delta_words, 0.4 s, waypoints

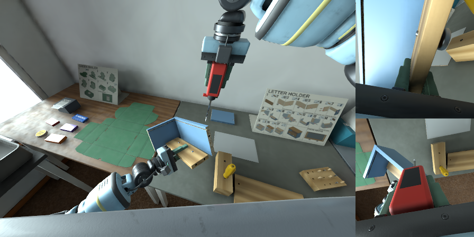R 122 189 357, 0 100 1, 97 1 -24, 42. L 37 480 288, 84 1 54, 27 86 -44, 16. Base. Head -3 45. Camera 1421, 0 70 71, 100 0 0

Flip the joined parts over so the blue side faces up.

R up 1 near 1 tipnear 1 close 10 L left 10 away 15 tipaway 26 tipleft 16 close 16 B500500500
